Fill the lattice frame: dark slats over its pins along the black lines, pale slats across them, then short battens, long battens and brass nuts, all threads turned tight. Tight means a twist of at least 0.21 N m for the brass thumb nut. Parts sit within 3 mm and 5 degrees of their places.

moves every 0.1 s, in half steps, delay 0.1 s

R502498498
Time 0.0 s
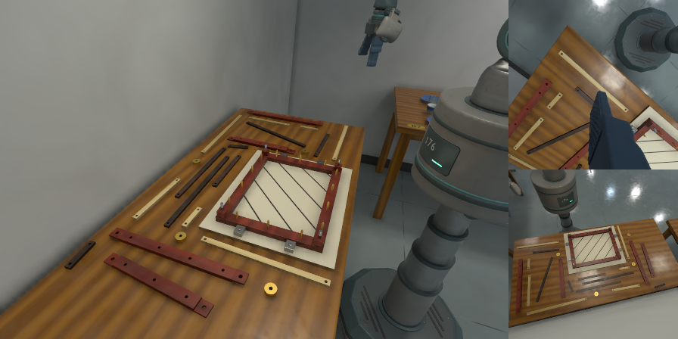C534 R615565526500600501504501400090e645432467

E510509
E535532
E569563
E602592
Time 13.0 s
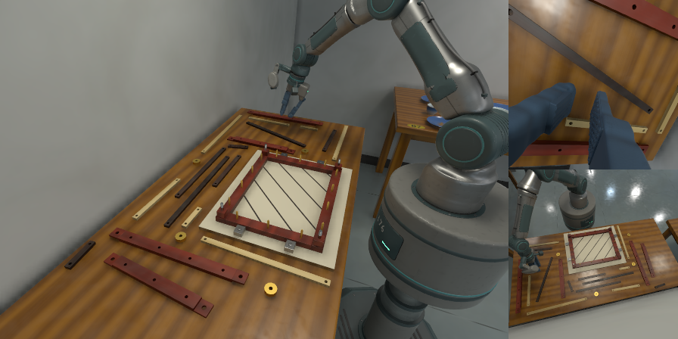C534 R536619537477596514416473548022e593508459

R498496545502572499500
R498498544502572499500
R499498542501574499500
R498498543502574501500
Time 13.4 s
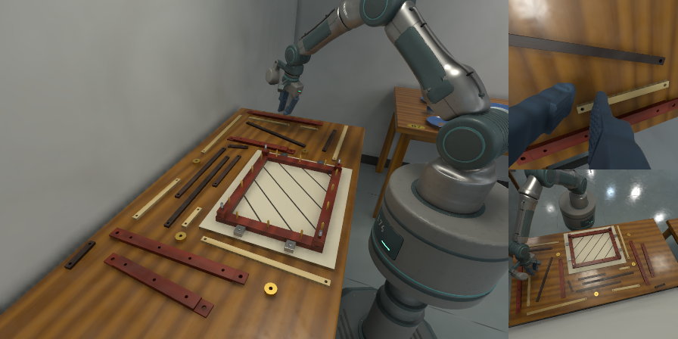C534 R535619547488596523449474582022e589513462

R498496544502572501500
R499500541501572498500
R497514541501572498500
R499532540502570498500
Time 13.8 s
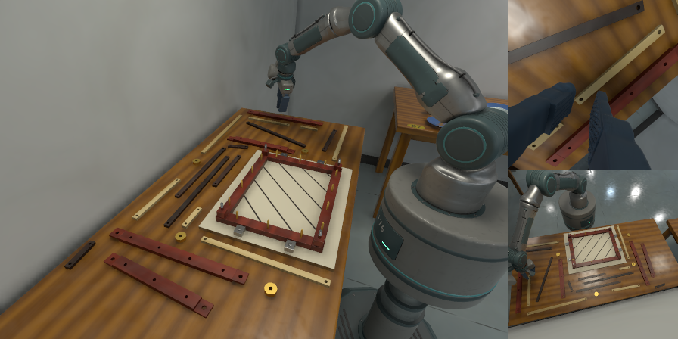C534 R535619556501596526495474596022e583524467

R502550536502564500500
R502558530502554500500
R501546518502538500500
R502526508502520499500
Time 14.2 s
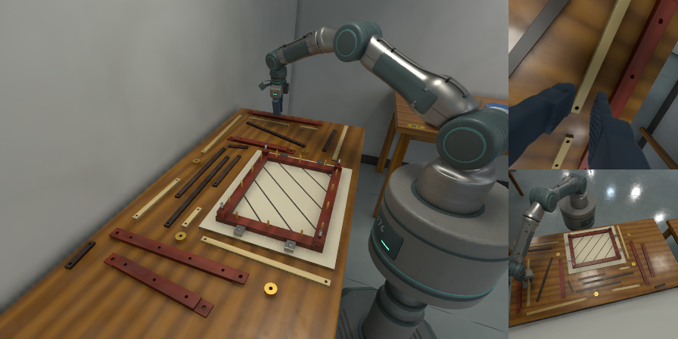C534 R534629563512596524535473590022e579541473

R503506501502508499500
hold
hold
hold
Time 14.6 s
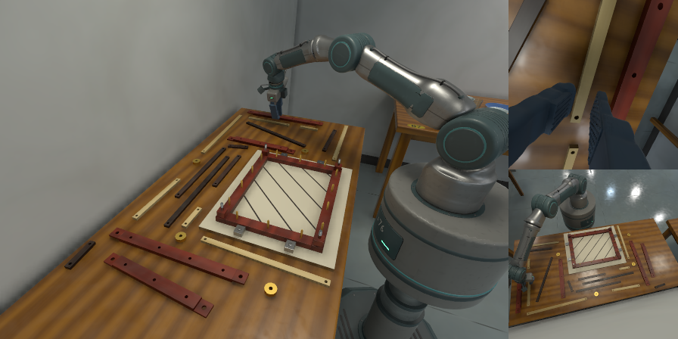C534 R534631564514596524540473587022e578544474

R500496496500496500500
R500494494500490500500
R498490490501474502500
R497486484501460502500
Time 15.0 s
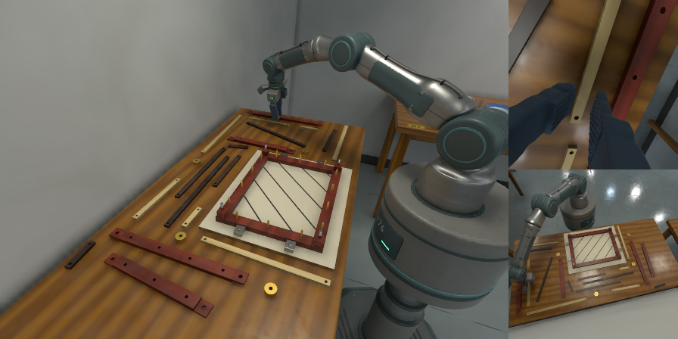C534 R533631563512596525533473590022e578541473

R496486478501446502500
R493490475500436502500
R493494475500432502500
R493496474500430502500
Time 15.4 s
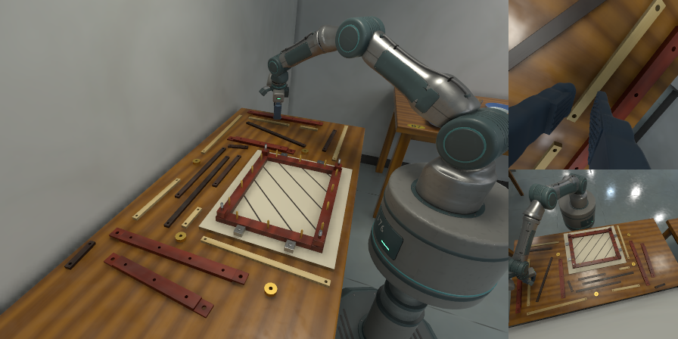C534 R532630559500596528494472596022e582530469

R494496473500430502500
R493496471499430502500
R492496471499432502500
R491496470499432502500
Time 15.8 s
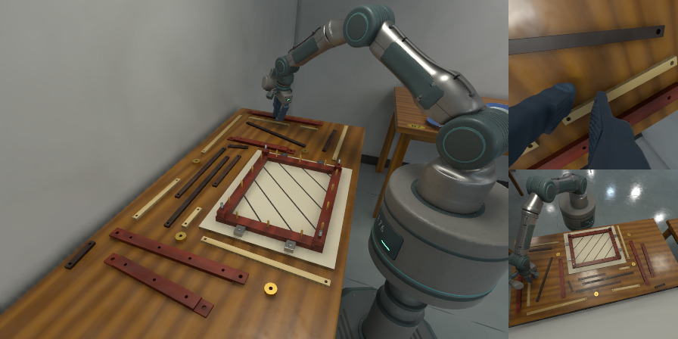C534 R530630554488596525455472585022e584525468

R494496471500430500500
R494496471500430500500
R494496471498430501500
R494498470498430501500
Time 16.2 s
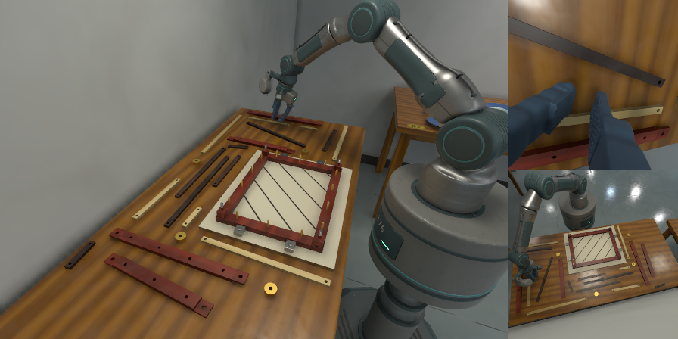C534 R528630548477596515418472550022e587522468

R495496471498430501500
R495496470498430501500
R495496470498430500500
R497498468498430502500
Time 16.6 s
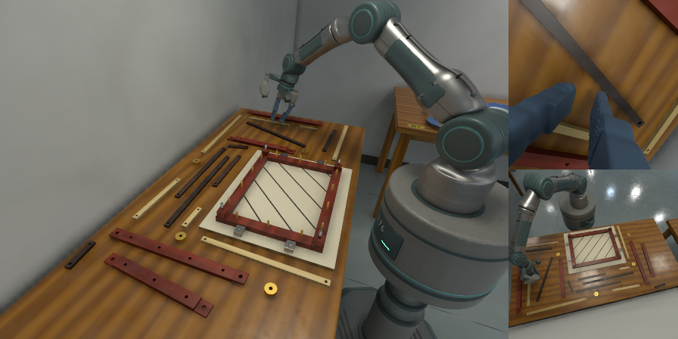C534 R527630543473596504404473511022e588523469

R497496470500430502500
R498498469500430502500
R498500470500430500500
R499506470498432499500
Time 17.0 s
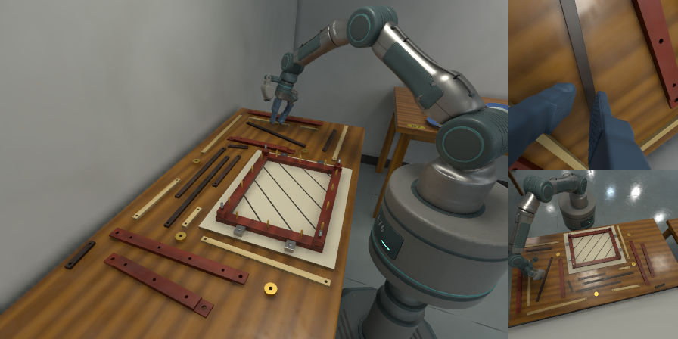C534 R526630538474596491410472465022e588526471

R498512474498440499500
R499518477500450500500
R501516484500466500500
R503510489500480500500
